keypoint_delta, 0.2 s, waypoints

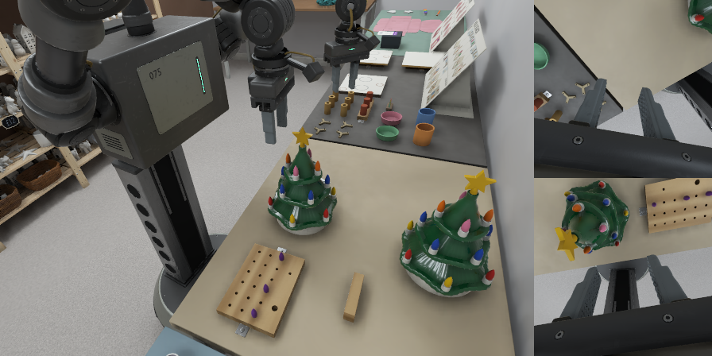R -5 319 548, 0 100 1, -37 1 -93, 57. L 191 361 835, 0 100 0, -95 0 -30, 40. Base. Camera 1460, -5 63 77, 100 8 0

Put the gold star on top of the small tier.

R479499480501501503497500495 L500500501 B500500500
